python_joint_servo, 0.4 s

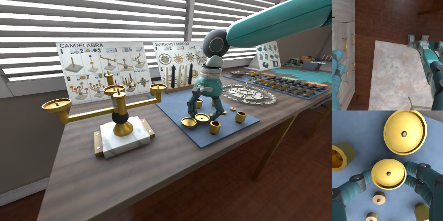R joints 57 80 -62 104 81 -70 24, 422 -374 31, 0 0 -100, 97 26 0, 46, tips 0 -31 146, 12 32 147, -12 32 147. L joints 88 137 -54 120 -55 102 -77, 221 468 396, 0 0 -100, 0 -100 0, 126, tips 0 75 145, 12 -74 147, -12 -74 147. Torso joints 463. Base. Head -34 30. Camera 182 -50 276, 72 -48 -50, -56 -83 0
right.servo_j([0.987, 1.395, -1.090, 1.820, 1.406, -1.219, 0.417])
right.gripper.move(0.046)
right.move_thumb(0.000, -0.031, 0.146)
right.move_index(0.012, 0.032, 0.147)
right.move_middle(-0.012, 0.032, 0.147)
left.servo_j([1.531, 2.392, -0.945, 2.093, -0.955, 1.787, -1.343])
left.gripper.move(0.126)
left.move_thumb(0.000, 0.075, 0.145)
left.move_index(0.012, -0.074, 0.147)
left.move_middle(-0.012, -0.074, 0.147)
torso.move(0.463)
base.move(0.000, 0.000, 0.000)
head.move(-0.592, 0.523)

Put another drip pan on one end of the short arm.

right.servo_j([0.986, 1.396, -1.090, 1.822, 1.406, -1.219, 0.417])
right.gripper.move(0.029)
right.move_thumb(0.000, -0.012, 0.139)
right.move_index(0.012, 0.016, 0.143)
right.move_middle(-0.012, 0.016, 0.143)
